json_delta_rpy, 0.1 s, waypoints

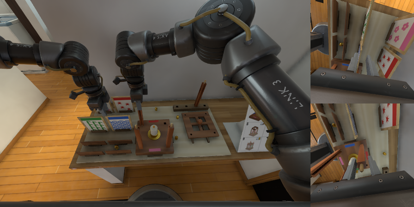R 508 72 230, 0 0 -100, 100 5 0, 34. L 493 249 197, 0 0 -100, 100 4 0, 24. Base. Head 0 48. Camera 130 -9 657, 67 0 -74, 0 -100 -1

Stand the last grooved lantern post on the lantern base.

{"right": {"position": {"x": -0.6, "y": 0.4, "z": 18.9}, "rotation": {"roll": 0.0, "pitch": 0.0, "yaw": -0.5}}, "left": {"position": {"x": -20.8, "y": 17.8, "z": -5.5}, "rotation": {"roll": 0.0, "pitch": 0.0, "yaw": -0.2}}, "base": {"forward": 0.2, "left": 0.0, "turn_left": 0.1}, "head": {"pan": -0.3, "tilt": -0.1}}
